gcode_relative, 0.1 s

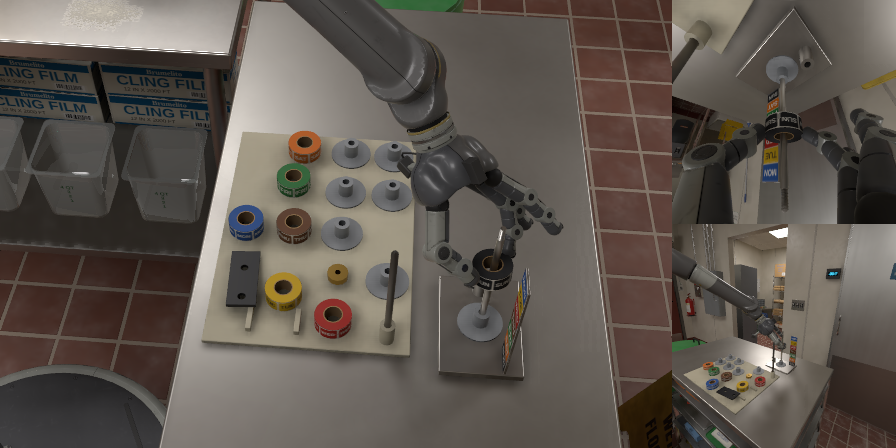R 722 -307 160, 21 -59 -78, 96 27 5, 47, tips 0 -36 176, 30 95 176, 0 34 178, -30 95 177. Base. Camera 233 -884 1137, 26 57 -78, 91 -41 1

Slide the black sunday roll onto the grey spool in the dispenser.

G91 G1 X0.6 Y0.3 Z-19.3 A-1.1 B-0.2 C0.2 S32.2
